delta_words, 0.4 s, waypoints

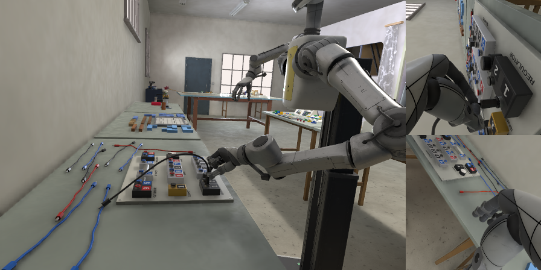R 268 97 1741, 0 100 0, -80 0 -60, 104, tips 9 -10 133, 25 112 135, 7 113 135, -11 113 131. L 30 315 881, -80 60 -5, 16 13 -98, 0, tips 18 -42 122, 20 -56 122, 7 -48 69, -11 -46 62. Base. Camera 400, 1 20 98, 100 -5 0

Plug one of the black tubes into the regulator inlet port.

R right 1 away 1 tipaway 0t500500500i500500500m500500500r500500500 L up 2 tipaway 0 open 14t498513501i498484502m500500507r500502509
